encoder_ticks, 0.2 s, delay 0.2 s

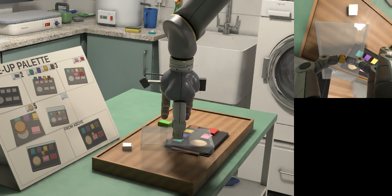R joints -24 36 -34 110 12 47 38, 575 -56 96, 2 -7 -100, 28 -96 7, 18, tips 0 -24 158, 30 110 169, 0 17 160, -30 111 169. Torso joints 804. Camera 312 1123 548, 27 -92 -29, -95 -29 4
1779,2453,1658,3302,2184,2580,2478,18,0,-24,158,30,110,169,0,17,160,-30,111,169,804

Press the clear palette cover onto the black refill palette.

1948,2407,1761,3333,2134,2528,2121,3,0,-21,156,30,111,169,0,13,157,-30,111,169,804
